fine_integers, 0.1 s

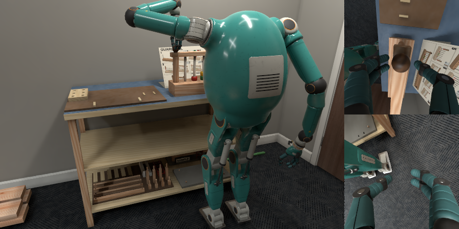R -98 -324 413, 30 13 -94, -24 -95 -21, 39, tips 0 -29 145, 12 28 147, -12 28 147. L 345 229 1096, 0 0 -100, 100 3 0, 53, tips 0 36 145, 12 -34 146, -12 -34 146. Base. Camera -1053 707 1237, 89 -29 -37, -31 -95 -1
-9802,-32424,41340,-29089,4103,-4239,3945,0,-2882,14549,1151,2773,14666,-1152,2773,14665,34517,22904,109622,21862,22524,-40,5300,0,3588,14539,1152,-3429,14633,-1151,-3415,14614,0,0,0

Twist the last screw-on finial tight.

-9795,-32426,41339,-29089,4102,-4243,3967,0,-2852,14515,1151,2798,14617,-1151,2799,14617,34354,22932,112103,21867,22525,-38,5325,0,3578,14544,1151,-3382,14639,-1152,-3420,14621,-4,19,0
